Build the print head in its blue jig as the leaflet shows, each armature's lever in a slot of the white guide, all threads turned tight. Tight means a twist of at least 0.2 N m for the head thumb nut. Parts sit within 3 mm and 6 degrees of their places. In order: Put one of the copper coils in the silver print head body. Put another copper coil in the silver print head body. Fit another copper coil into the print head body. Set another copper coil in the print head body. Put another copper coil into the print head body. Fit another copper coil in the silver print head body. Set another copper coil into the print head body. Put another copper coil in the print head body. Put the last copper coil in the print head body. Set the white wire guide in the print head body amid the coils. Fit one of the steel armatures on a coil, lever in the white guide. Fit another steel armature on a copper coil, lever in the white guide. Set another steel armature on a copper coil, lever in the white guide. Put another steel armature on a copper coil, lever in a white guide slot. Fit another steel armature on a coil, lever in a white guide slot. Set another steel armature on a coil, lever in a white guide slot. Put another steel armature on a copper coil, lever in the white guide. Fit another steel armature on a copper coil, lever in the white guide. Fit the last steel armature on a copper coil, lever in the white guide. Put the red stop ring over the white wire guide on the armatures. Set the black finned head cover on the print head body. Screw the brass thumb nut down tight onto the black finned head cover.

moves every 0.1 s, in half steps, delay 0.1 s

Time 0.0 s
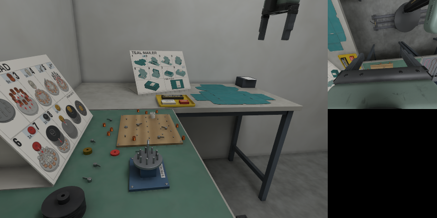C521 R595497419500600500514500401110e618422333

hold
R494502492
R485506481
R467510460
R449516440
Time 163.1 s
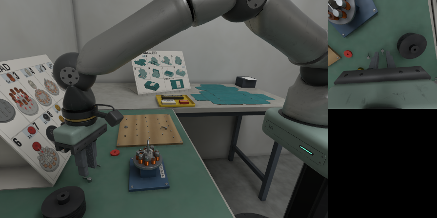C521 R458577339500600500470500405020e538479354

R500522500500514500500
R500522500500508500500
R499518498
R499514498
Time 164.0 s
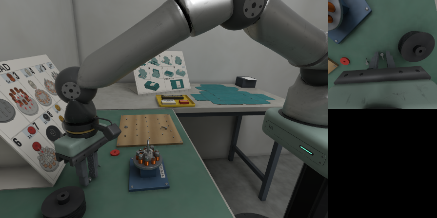C521 R458584339500600500462500408020e537483353

hold
hold
hold
R500500500500500500497
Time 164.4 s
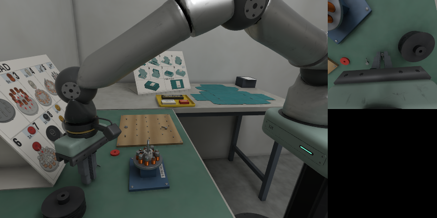C521 R459584339500600500462500408009e537483352

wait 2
R500482500
R503462501
R516436506500492500500
R532420512500484500500
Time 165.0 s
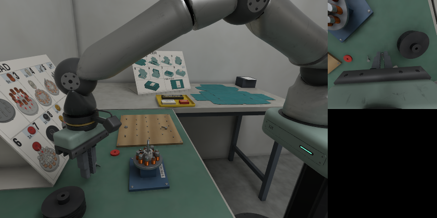C521 R459578339500600500463500407009e538480352

R549418517500474500500
R563432522500468500500
R566448525500464500500
R566460525500464500500
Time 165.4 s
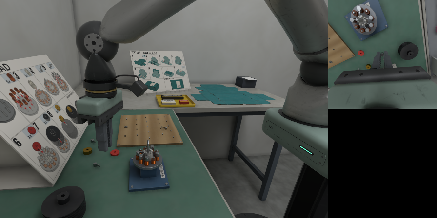C521 R471561343499600499483499401009e548461356

R565472523501464497500
R565480523501464497500
R564490522500464500500
R563496522500464500500
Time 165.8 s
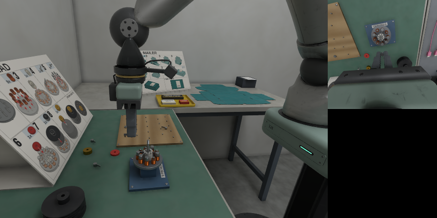C521 R485556348500600499511499401009e558447361

R559506520500466500500
R551518517500466500500
R537534510502470499500
R520546504502478499500
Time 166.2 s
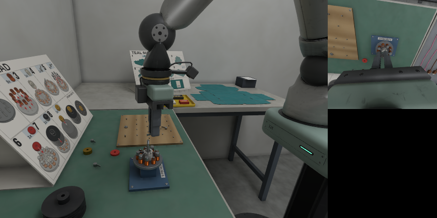C521 R498558352499600499537500407009e565440366

R506540499499488498500
R499526498
R497512497500500500500
R498506496
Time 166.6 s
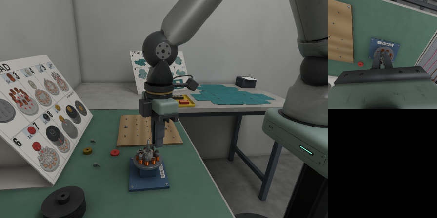C521 R499566352500600499545499411009e562443366

hold
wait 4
R500502500
R500504500
R502506499
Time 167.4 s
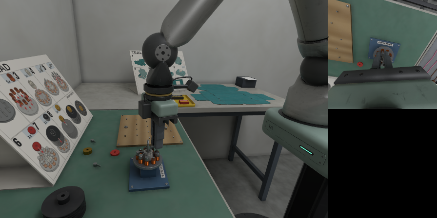C521 R499566352500600500545500410009e561443366

R502506499
R500506500
R500506500
hold
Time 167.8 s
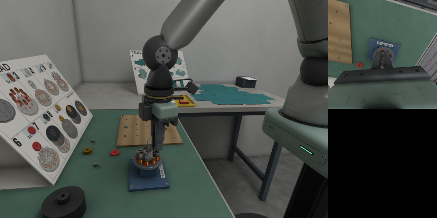C521 R499568352500600500545500410009e560444366

hold
hold
hold
R500500500500500500506
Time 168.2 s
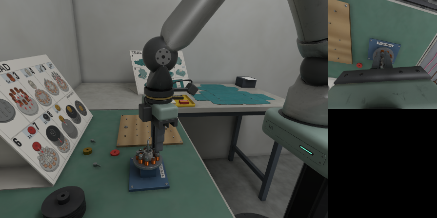C521 R499568352500600500545500410009e560444366

hold
hold
hold
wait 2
R500484500
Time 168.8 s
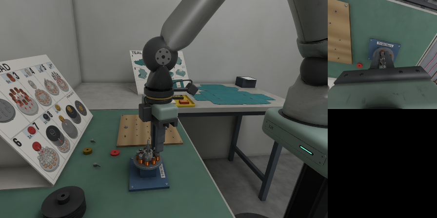C521 R499568352500600500545500410015e560444366

R496464502500502500505
R479450503500512500500
R461446502500524500500
R448460501500530500500
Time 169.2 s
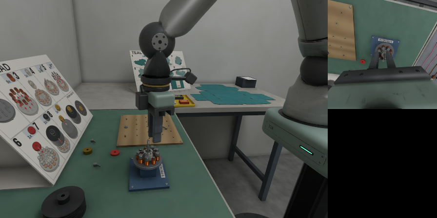C521 R496560352500600500538500408020e563442366

R444482501500534500500
R440500503500536500500
R442508502500536500500
R440514503500536500500
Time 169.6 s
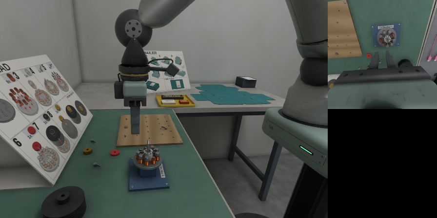C521 R483556353500600500513500401020e558446365

R439520501500534500500
R440526503500534500500
R442530502500536500500
R442538502501536502500
